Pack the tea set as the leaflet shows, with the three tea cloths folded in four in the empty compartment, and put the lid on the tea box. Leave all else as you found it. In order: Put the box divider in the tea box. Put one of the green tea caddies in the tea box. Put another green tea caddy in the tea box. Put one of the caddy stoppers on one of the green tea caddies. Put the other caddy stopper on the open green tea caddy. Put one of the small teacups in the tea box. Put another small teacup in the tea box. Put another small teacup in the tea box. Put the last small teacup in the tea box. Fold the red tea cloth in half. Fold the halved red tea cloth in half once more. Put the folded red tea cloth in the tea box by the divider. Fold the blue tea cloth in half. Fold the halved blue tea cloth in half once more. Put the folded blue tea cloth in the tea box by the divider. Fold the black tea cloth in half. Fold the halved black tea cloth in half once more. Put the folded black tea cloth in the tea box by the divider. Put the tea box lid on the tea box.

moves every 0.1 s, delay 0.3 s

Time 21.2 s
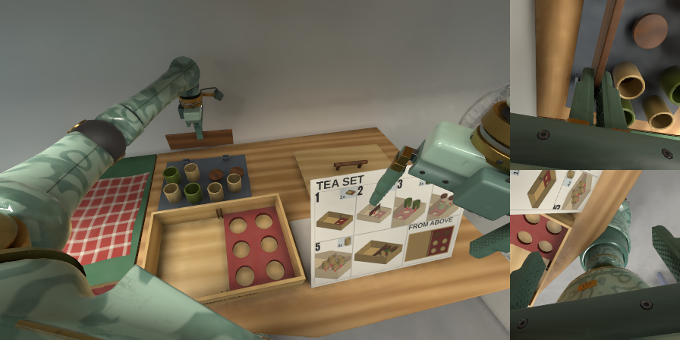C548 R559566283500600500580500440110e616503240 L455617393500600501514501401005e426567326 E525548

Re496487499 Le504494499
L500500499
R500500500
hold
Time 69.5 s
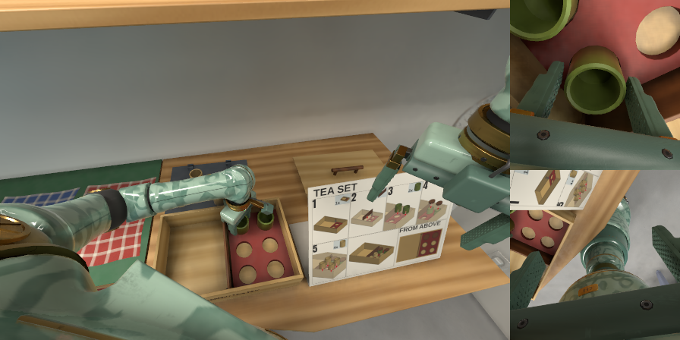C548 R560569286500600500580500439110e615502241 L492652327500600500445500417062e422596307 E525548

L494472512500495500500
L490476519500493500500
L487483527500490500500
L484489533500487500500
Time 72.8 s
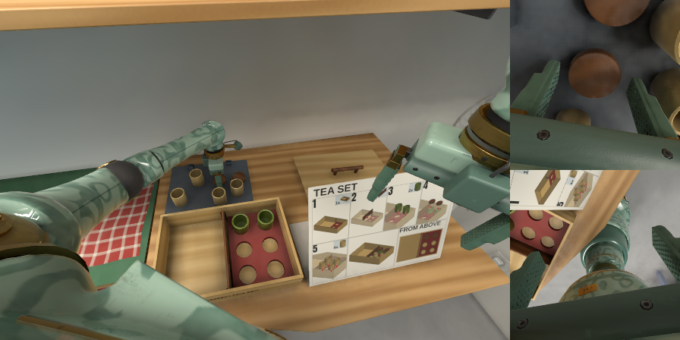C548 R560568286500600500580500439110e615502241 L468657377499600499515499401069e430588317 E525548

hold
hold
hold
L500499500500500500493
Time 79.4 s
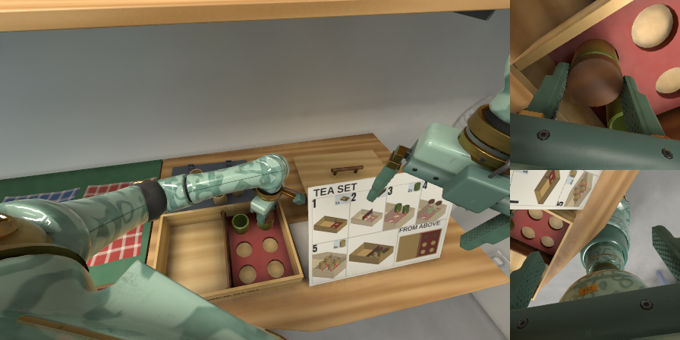C548 R560569286500600500580500439110e615502241 L512648331500600500444500417052e442597312 E525548

hold
L499508500
L499509500
L498510500
L498511500
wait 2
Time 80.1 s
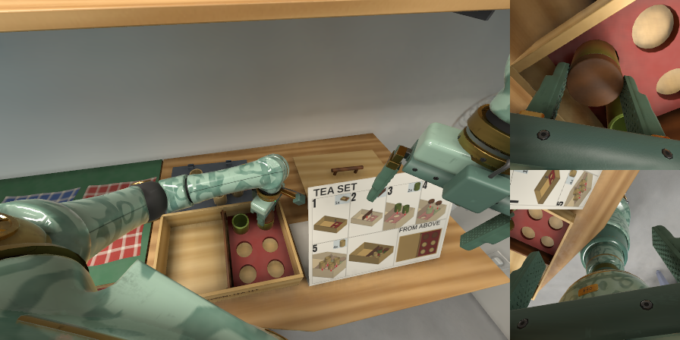C548 R560569286500600501580500439110e615502241 L512648331500600500444500417052e442598312 E525548

L499508500
L499505500
L499502500
L498500499
L499497499
L499496500
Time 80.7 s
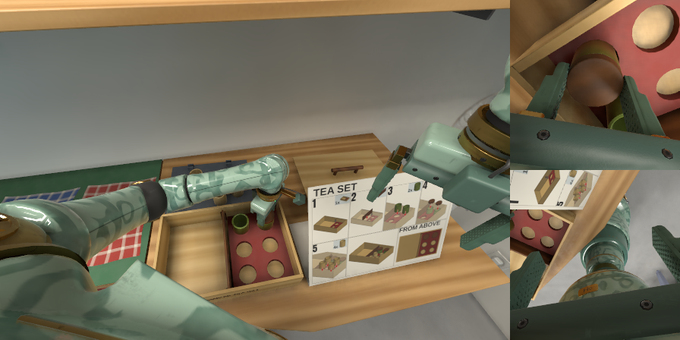C548 R560569286500600500580500439110e615502241 L512648331500600500444500417052e442597312 E525548

L500496500
hold
hold
hold
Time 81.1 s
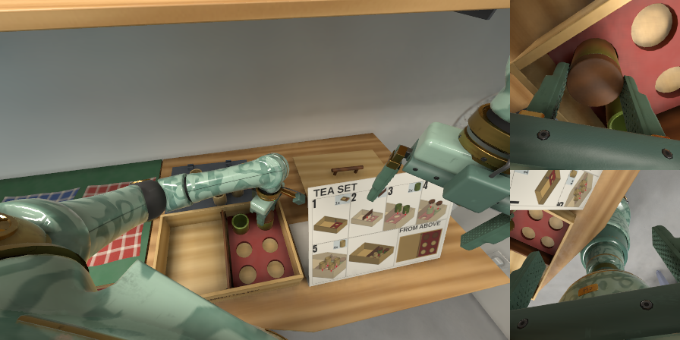C548 R560569286500600500580500439110e615502241 L512647331500600500444500417052e442597312 E525548

L500501500
L500502500
L500503499
L500503499
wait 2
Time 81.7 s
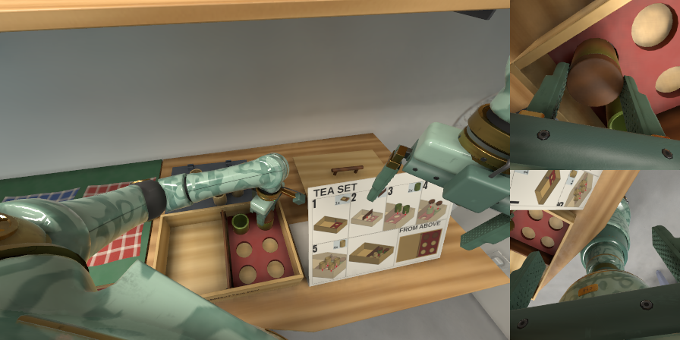C548 R560569286500600500580500439110e615502241 L512648331500600500444500417052e442597312 E525548

L499501500500500500510
hold
hold
hold
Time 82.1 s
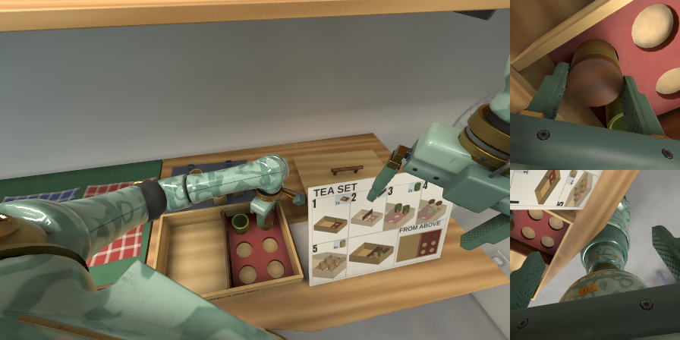C548 R560569286500600500580500439110e615502241 L512648331500600500445500417053e442597312 E525548

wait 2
L500497500
L500493500
L500486500500499500500
L500482501500498500500
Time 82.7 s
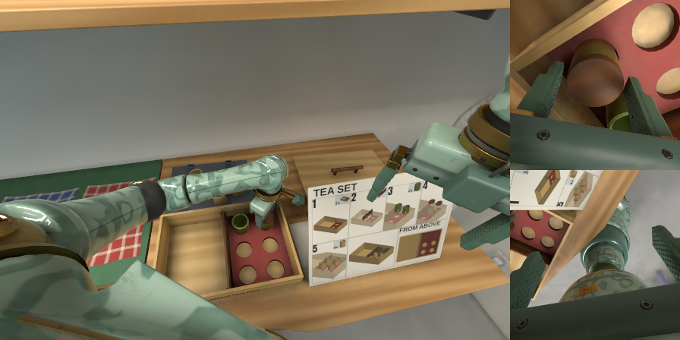C548 R560569286500600500580500439110e615502241 L511648331500600500445500417062e441597312 E525548

L498480506500496500500
L496481511500493500503
L493484516500489500500
L490489519500486500500
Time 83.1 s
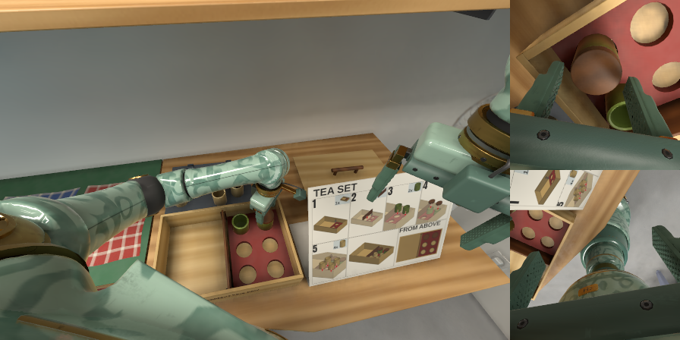C548 R560569286500600500580500439110e615502241 L511642332500600500447500415062e441594315 E525548

L489493521500484500500
L489495522500483500500
L489497521500483500500
L489500520500484500500
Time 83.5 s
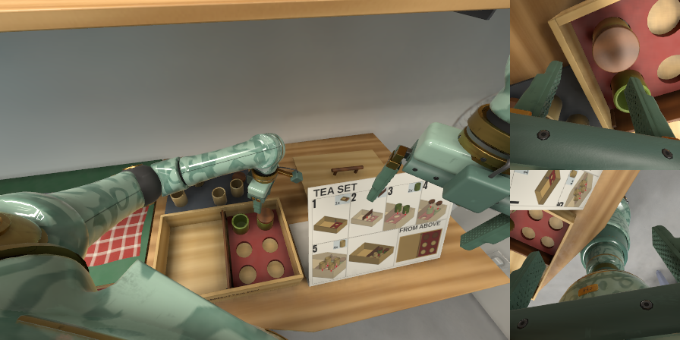C548 R560569286500600500580500439110e615502241 L508637339500600500464500407065e439590318 E525548

L490501520500484500500e498500500
L489501520500483500503
L489501519500483500500
L489500520501484500500
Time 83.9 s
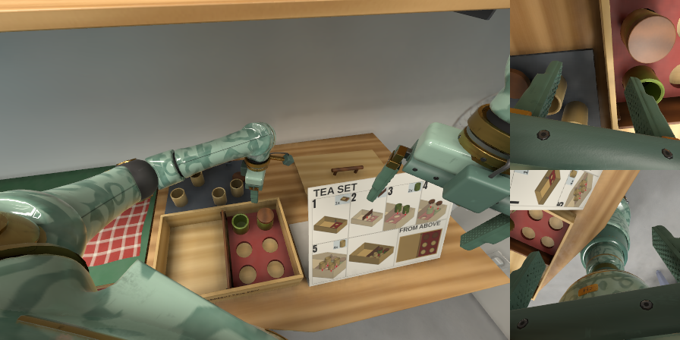C548 R560569286500600500580500439110e615502241 L503636348500600500488500401065e437588319 E525548

L490500520501484500500
L490500520500483500500
L490501520500483500500
L490501520501484500500
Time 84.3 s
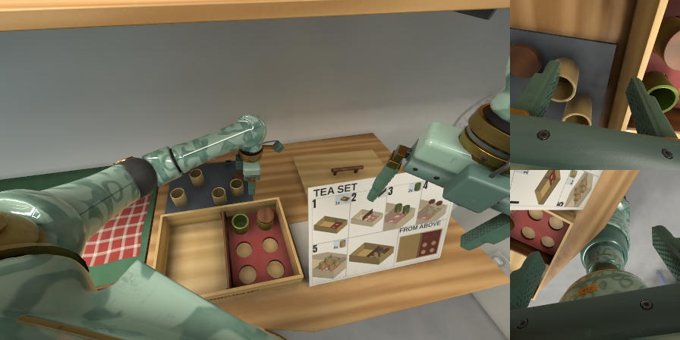C548 R560569286500600500580500439110e615502241 L499637357500600500512500401068e436587320 E525548

L490501519501484500500
L490500519500484500500
L490501520500484500500
L490503519501485500500
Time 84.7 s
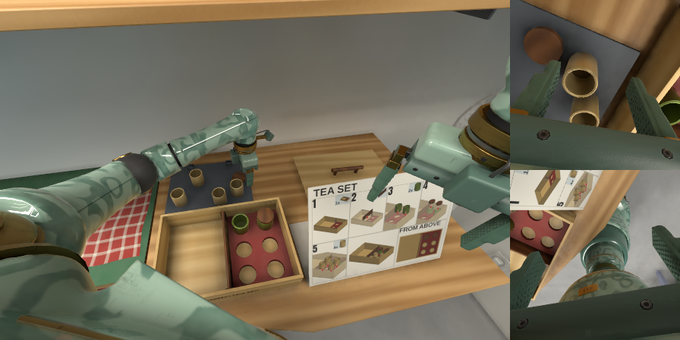C548 R560569286500600500580500439110e615502241 L494637365500600500536500407068e437585321 E525548

L490508518501486500500
L491512517500488500500
L493514515500490500500
L495514512501493500500
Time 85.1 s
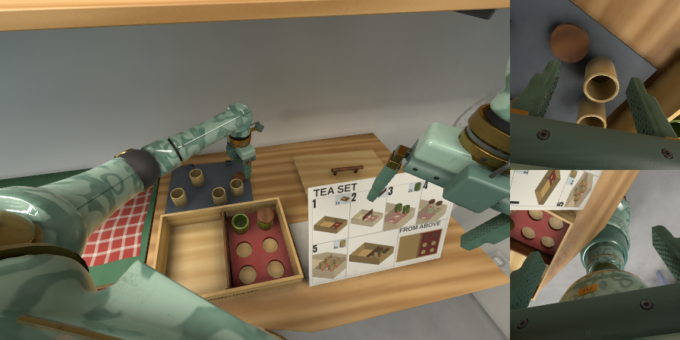C548 R560569286500600500580500439110e615502241 L490639374500600500556500417068e439584322 E525548

L496512509501495500500
L498508505
L499503502500499500500
hold
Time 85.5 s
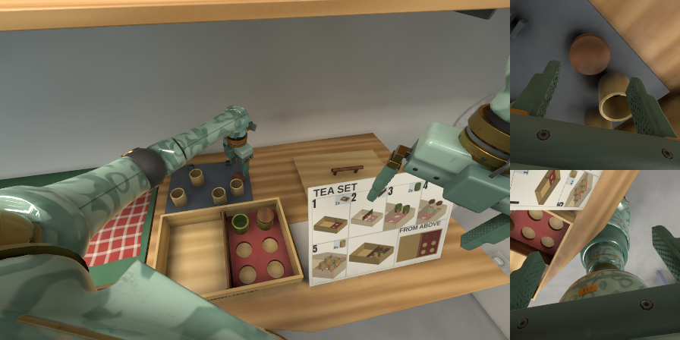C548 R560569286500600500580500439110e615502241 L488645379500600500565500424068e443584323 E525548

hold
L499502500
L499505500
L499509500
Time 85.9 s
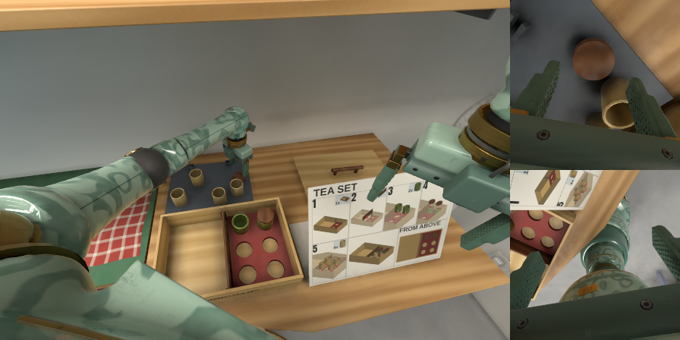C548 R560569286500600500580500439110e615502241 L488646380500600500566499425068e444584323 E525548

L499513500
L499518500
L499520500501500501500
L500519499
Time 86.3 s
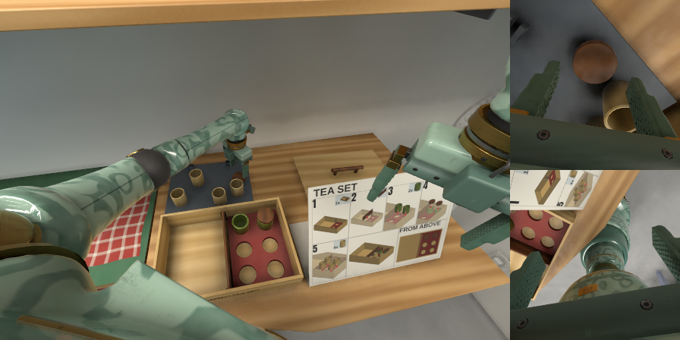C548 R560569286500600500580500439110e615502241 L487649380500600500566499425068e445584322 E525548

L500516499
L500511500
L500506500
L500502500
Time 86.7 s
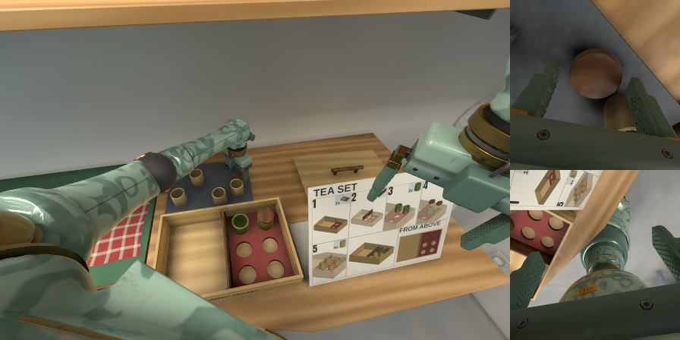C548 R560569286500600500580500439110e615502241 L487658380499600500566501425068e448586321 E525548

hold
hold
L500499500500500500493
hold
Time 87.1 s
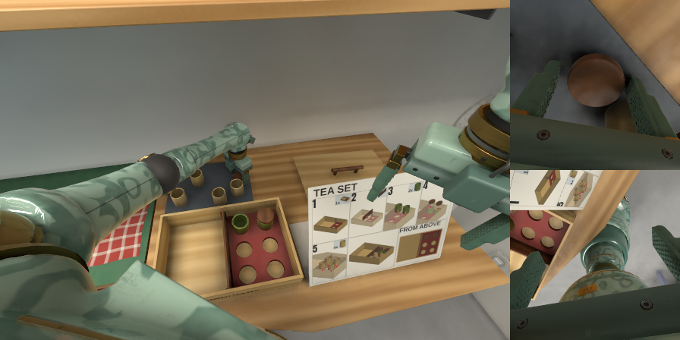C548 R560569286500600500580500439110e615502241 L487659380499600500566501425068e449586321 E525548

L500500500500500499493
L500500499
L499500499500500500493
hold
